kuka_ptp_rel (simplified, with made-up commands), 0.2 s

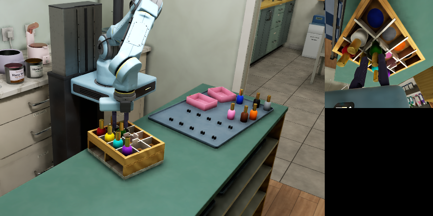R joints 25 51 -38 82 15 69 -42, 474 -432 996, 1 0 -100, 73 68 1, 26. Torso joints 580. Base. Camera 1105 -1252 1524, -47 78 -41, 84 54 7

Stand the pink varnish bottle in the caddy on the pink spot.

PTP_REL {A1 -0.30, A2 -1.19, A3 -0.40, A4 -0.62, A5 -1.56, A6 1.92, A7 0.17}
